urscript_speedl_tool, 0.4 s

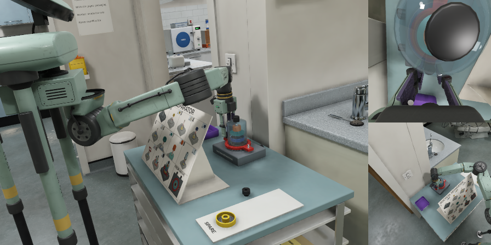R 132 462 1203, 0 100 0, -81 0 -58, 29. Base. Camera 547, -4 32 95, 99 12 0

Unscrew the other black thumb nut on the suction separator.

speedl(in_tool([0.001, -0.001, -0.001, 0.00, -0.01, 0.07]), a=5)
rq_move(213)
set_base([0.000, 0.000, 0.000])
